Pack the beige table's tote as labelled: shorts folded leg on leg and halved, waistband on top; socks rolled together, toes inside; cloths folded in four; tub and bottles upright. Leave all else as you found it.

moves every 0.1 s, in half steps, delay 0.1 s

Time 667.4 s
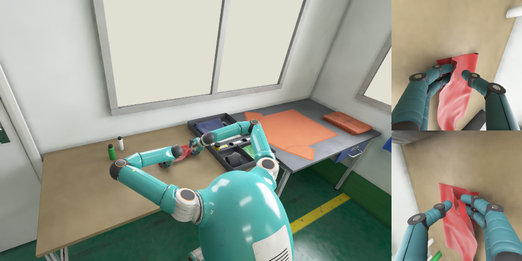C533 R510721532462576552545564438025t500478645i512521647m488519646e603665524 L465721497462576552455435562026t500523646i512480646m488480646e429670421

Rt500502500i500499500 L499500498t500498500i500501500m500501500
R509502506t500505498i500496499m500497499 L490500493t500495498i500504499m500504499
R519502513t500501499i500499500m500499500 L482502486t500500501i500500501m500501500
R522502516 L480502483t500501500
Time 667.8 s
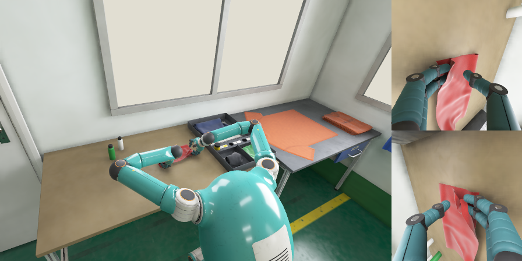C533 R511721533462576552545564438022t500481645i512520646m488519646e605665524 L464721496462576552455435562022t500520645i512481646m488481646e428670418

R522500516t500498501m500502501 L478500484i500498501m500498501
R522498516t500498501 L478498484
R522494516i500501500 L478496484t500501500
R522494516t500498500m500501500 L478494484m500499500
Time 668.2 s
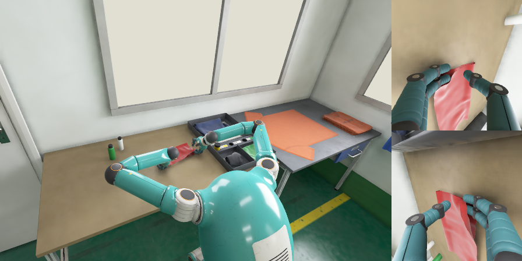C533 R516721536462576552545564438024t500479645i512520646m488520647e611665524 L459721493462576552455435562025t500522645i512480647m488480647e426669412

R519492516t500498500i500502500m500502500 L479490485t500501500i500498500m500498500
R517480513 L485480489e498478477
R511470509t500498500i500502500m500502500 L490470493t500502500i500498500m500498500e500478483
R508464507 L490464493e501482484
